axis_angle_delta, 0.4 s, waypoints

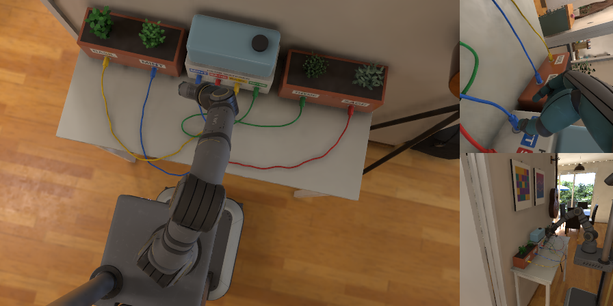R 516 50 101, 45 -1 -89, 2 100 0, 21, tips 13 16 105, 13 63 105, 5 36 62. Base. Camera 209 -103 1138, 14 1 -99, 21 -98 2

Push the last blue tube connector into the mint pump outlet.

position: -4.9 0.0 2.6; rotation: 0.23 0.76 0.61 0.2; gripper: 2.1; thumb: 0.0 0.1 0.0; index: 0.0 0.0 0.0; middle: 0.0 0.1 -0.1
base: 0.0 0.0 0.0
